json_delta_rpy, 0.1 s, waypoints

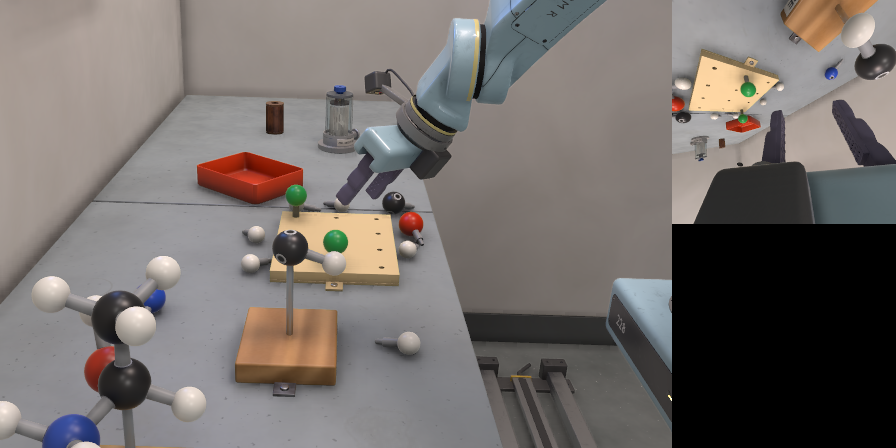R 511 -33 179, 51 -23 -83, 59 79 14, 49. Base. Camera 554 819 475, 0 -93 -37, -100 -1 3

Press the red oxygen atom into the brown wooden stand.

{"arm": {"position": {"x": -13.3, "y": -51.6, "z": 1.9}, "rotation": {"roll": -0.4, "pitch": -0.4, "yaw": -0.2}}, "base": {"forward": 0.0, "left": -0.3, "turn_left": 0.0}}
